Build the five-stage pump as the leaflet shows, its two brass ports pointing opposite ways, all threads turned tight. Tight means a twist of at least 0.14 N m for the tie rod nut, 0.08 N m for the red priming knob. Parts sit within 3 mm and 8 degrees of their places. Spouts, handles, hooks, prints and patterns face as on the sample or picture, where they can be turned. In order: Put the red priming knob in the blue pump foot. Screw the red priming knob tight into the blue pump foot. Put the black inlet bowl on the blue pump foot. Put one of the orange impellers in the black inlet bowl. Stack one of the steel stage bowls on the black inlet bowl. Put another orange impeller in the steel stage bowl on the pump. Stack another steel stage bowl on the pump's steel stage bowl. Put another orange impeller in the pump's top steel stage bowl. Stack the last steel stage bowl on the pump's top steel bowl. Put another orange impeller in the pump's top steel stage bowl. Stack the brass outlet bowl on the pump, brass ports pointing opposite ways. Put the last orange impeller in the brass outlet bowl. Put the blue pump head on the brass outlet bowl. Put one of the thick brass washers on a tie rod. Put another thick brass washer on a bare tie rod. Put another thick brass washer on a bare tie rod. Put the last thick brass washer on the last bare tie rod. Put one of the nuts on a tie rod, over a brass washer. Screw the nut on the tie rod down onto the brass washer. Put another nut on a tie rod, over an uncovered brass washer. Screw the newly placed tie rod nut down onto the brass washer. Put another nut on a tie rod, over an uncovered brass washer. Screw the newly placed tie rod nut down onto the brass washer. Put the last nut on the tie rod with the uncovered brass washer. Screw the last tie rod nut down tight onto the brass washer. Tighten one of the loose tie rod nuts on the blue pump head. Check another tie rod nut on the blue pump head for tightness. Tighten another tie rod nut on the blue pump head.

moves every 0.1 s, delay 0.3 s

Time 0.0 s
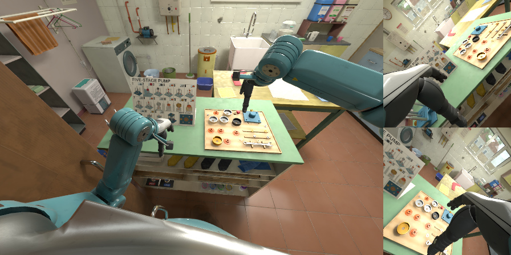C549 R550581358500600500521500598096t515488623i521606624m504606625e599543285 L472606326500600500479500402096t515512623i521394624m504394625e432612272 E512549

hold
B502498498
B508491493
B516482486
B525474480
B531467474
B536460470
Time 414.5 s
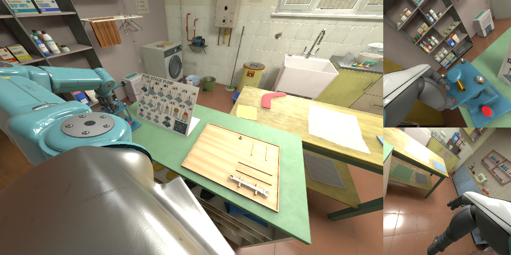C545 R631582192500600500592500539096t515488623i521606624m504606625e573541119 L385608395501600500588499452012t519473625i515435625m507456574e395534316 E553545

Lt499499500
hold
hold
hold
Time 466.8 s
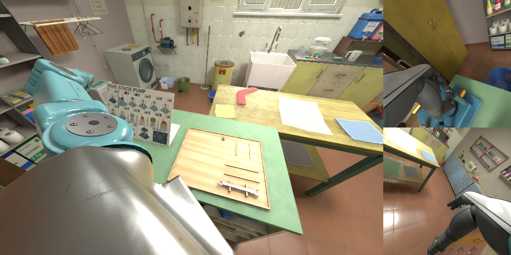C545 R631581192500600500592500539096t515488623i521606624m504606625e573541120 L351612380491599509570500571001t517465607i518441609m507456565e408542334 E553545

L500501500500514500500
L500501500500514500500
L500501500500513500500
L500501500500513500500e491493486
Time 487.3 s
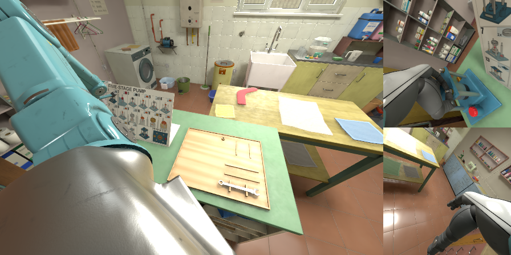C545 R631581193500600500592500539096t515488623i521606624m504606625e573541120 L369611372490595469595500469001t518465607i519442609m506456563e412513330 E553545

L500502500500512500500
L500502500499512500500
L500502500499513500500
L500501500500513500500
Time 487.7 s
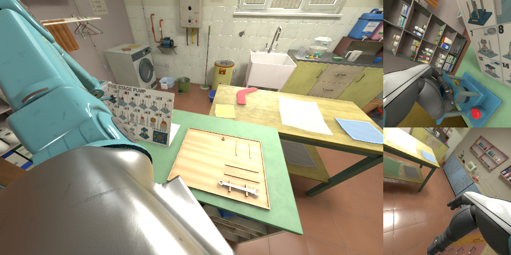C545 R631581192500600500592500539096t515488623i521606624m504606625e573541120 L369611372484595472588500452001t518465607i519442609m506456563e412510328 E553545

L500501500500512500500
L500502500500512500500
L500502500500513500500
L500501500500513500500
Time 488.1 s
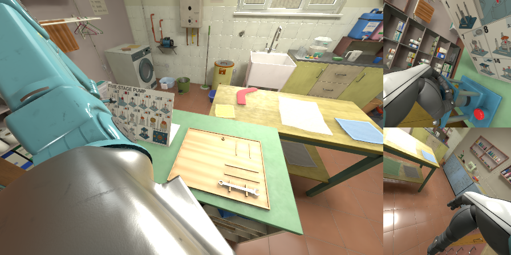C545 R631581192500600500592500539096t515488623i521606624m504606625e573541120 L369611372479594475577500437001t518465607i519442609m506456563e412508326 E553545

L499501500500513500500
L499502500500512500500
L500502500500511500500
L500502500500508500500
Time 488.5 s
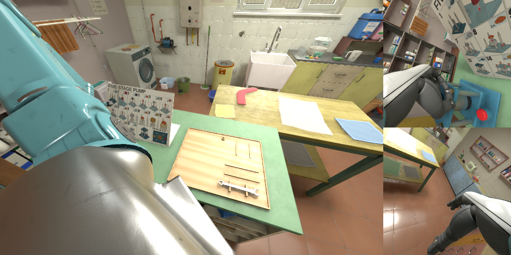C545 R631581192500600500592500539096t515488623i521606624m504606625e573541120 L369611372475594479565500424001t518465607i519442609m506456563e411506324 E553545

hold
hold
hold
hold
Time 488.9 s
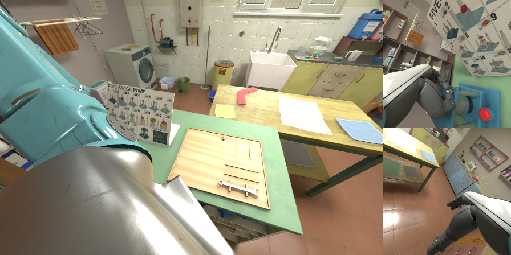C545 R631581192500600500592500539096t515488623i521606624m504606625e573541120 L369611372472595483552500415001t518465607i519442609m506456563e408506320 E553545

L499501500500503500500
L499501500500506500500
L499501500500508500500
L499501500500508500500
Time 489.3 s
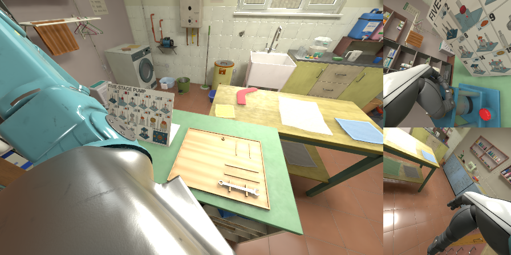C545 R631581192500600500592500539096t515488623i521606624m504606625e573541120 L369611372472595483551500414001t518465607i519442609m506456563e408506320 E553545

hold
hold
hold
hold
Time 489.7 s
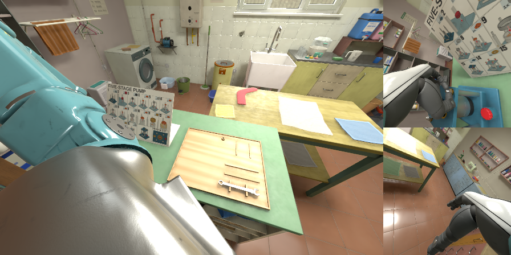C545 R631581192500600500592500539096t515488623i521606624m504606625e573541120 L369611372471595486542500409001t518465607i518442609m506456563e406506317 E553545

hold
Lt502484490i503516490
Lt499500500i500501500
Lt500501500i500499500
Lt500502500i500498500
Lt500503500i500497500
Lt500504500i499497500
Lt500506500i499494499m500501504
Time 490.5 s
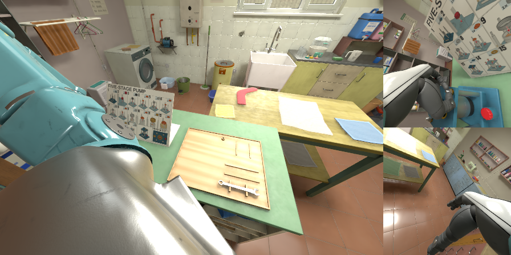C545 R631581192500600500592500539096t515488623i521606624m504606625e573541120 L369611372471595487542500409002t518465607i518442609m506456563e405506316 E553545

L500500500t500503500m500500506
Li500497499m500499507
Lm500500506
Li500501500m500500505
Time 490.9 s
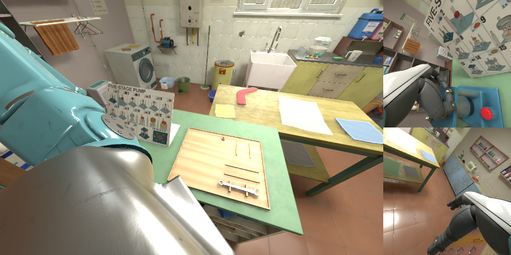C545 R631581192500600500592500539096t515488623i521606624m504606625e573541120 L369611372471595486542500409007t518469607i518438609m506456563e405507316 E553545

Lm500501504
hold
hold
L499500500502499495500
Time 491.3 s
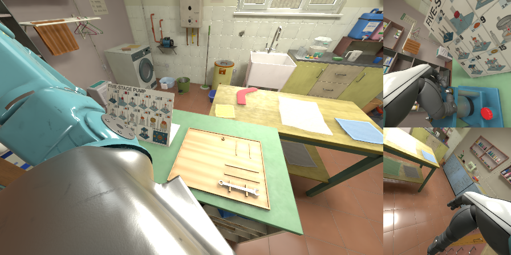C545 R631581192500600500592500539096t515488623i521606624m504606625e573541120 L369611372471595486542500409010t518471607i518435608m506456571e405507316 E553545

L499501500505497489500
L499501499507496487500
L499500499507496487500
L498500499507497487500
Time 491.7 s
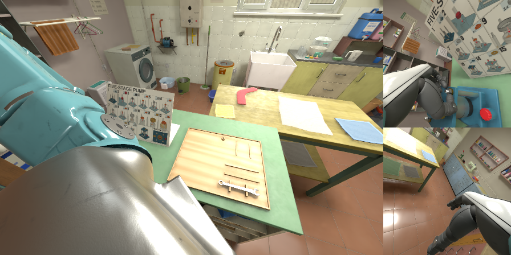C545 R631581192500600500592500539096t515488623i521606624m504606625e573541119 L368611372475596488543500410010t518471607i518435608m506457574e405507315 E553545

L499501500506497487500
L499501500504498492500
L500500500502499497500
hold
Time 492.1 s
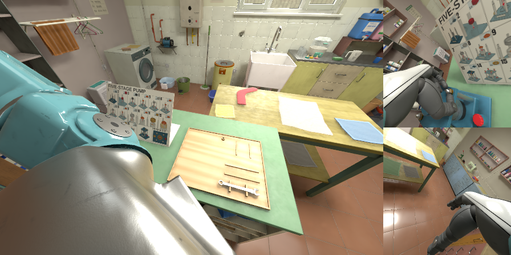C545 R631581192500600500592500539096t515488623i521606624m504606625e573541120 L369612372495600497547500412010t518471607i518435608m506457574e400509309 E553545

hold
hold
hold
hold
Lt500495500i501505500
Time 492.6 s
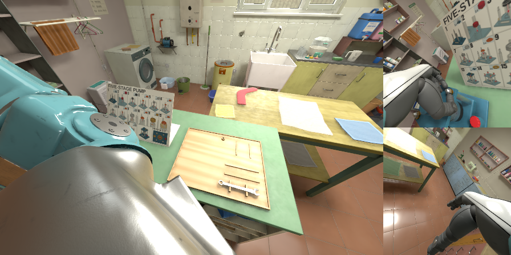C545 R631581192500600500592500539096t515488623i521606624m504606625e573541120 L369612372500600500549500413010t518471607i518435608m506457574e399510307 E553545

hold
Li501505500
Li500505500
Lt500503500i500505500
Lt500503499i500501499
Lt501490494i502510493m500500499
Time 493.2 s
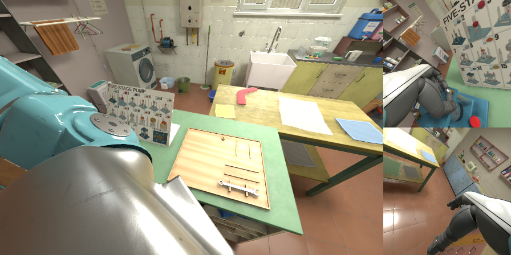C545 R631581192500600500592500539096t515488623i521606624m504606625e573541120 L369612372500600500549500413004t518467607i519440608m506457574e399510307 E553545

Lt503478487i505519485m500500497
Lt504472481i506525479
Lm500500497
Lt504472480i507527478m500500497
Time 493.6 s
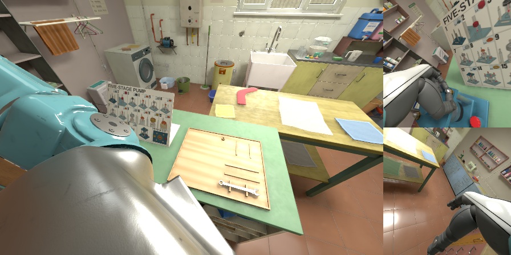C545 R631581192500600500592500539096t515488623i521606624m504606625e573541119 L369612372500600500549500413002t518467606i518443607m506457573e399510307 E553545

Lm500500497
Lm500500497
Li507528476m500500497
hold
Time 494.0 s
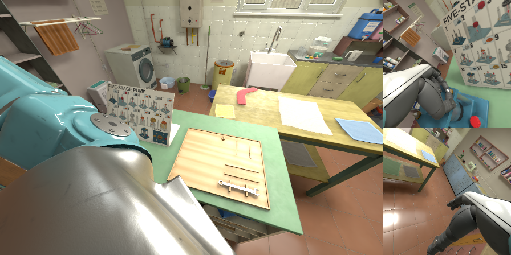C545 R631581192500600500592500539096t515488623i521606624m504606625e573541120 L369612372500600500549500413001t518465606i519442608m506457569e399510307 E553545

Lm500500497
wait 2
L500501501500505500500m500499498
L500501501500511500500
L500501501500513500500
